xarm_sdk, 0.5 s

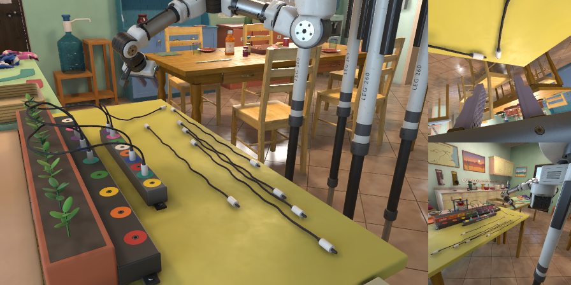R 641 -383 130, -50 -50 -71, 68 -73 3, 40. Base. Camera 1079 862 434, -46 -80 -38, -87 49 1
arm.set_servo_cartesian([640.6, -382.7, 129.7, 177.2, 45.1, 40.9])
arm.set_gripper_position(311)
base.move(0.0, 0.0, 0.0)

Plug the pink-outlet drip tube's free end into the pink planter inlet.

arm.set_servo_cartesian([619.5, -421.8, 101.0, 179.8, 50.0, 44.8])
